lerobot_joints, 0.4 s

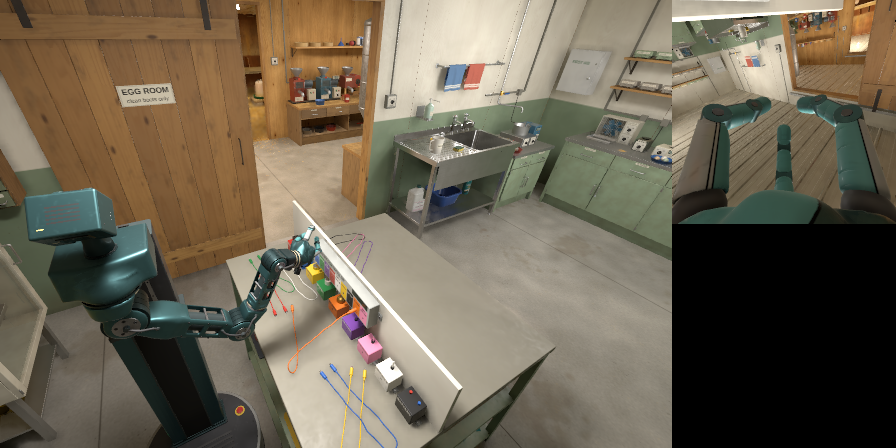R joints -92 46 109 13 -90 -62, -68 607 1239, -74 67 0, -51 -56 66, 36, tips 0 -26 152, 23 13 152, -23 13 152. Torso joints 644. Base. Camera 814 205 1943, -72 42 -56, 48 87 3
{"j1.pos": -91.7, "j2.pos": 45.6, "j3.pos": 108.9, "j4.pos": 12.5, "j5.pos": -90.3, "j6.pos": -62.2, "grip.pos": 24, "thumb_x.pos": 0.0, "thumb_y.pos": -26.4, "thumb_z.pos": 152.2, "index_x.pos": 22.8, "index_y.pos": 13.1, "index_z.pos": 152.0, "middle_x.pos": -22.6, "middle_y.pos": 13.1, "middle_z.pos": 151.9, "t1.pos": 644.1, "forward.pos": 0.0, "left.pos": 0.0, "turn_left.pos": 0.0}

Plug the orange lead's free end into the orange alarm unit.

{"j1.pos": -91.7, "j2.pos": 45.9, "j3.pos": 108.7, "j4.pos": 12.7, "j5.pos": -90.8, "j6.pos": -64.1, "grip.pos": 24, "thumb_x.pos": 0.0, "thumb_y.pos": -26.5, "thumb_z.pos": 152.2, "index_x.pos": 23.1, "index_y.pos": 12.8, "index_z.pos": 152.0, "middle_x.pos": -22.9, "middle_y.pos": 12.8, "middle_z.pos": 151.8, "t1.pos": 644.1, "forward.pos": 0.0, "left.pos": 0.0, "turn_left.pos": 0.0}
